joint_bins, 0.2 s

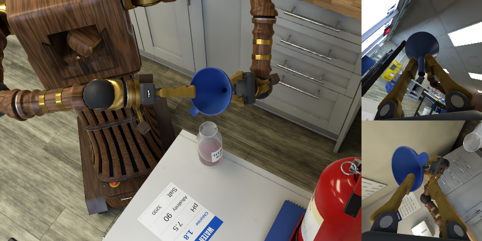R joints 94 -1 100 73 120 34 -80, 462 268 349, -2 94 -33, -65 -26 -71, 32. L joints 118 70 19 98 72 -95 -98, 453 378 303, 43 -56 71, -77 18 61, 16. Torso joints 281. Camera 1092 205 1187, -55 3 -83, 21 97 -10

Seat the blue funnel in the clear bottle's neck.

127 121 128 121 127 127 127 82 128 128 128 128 128 128 128 4 128
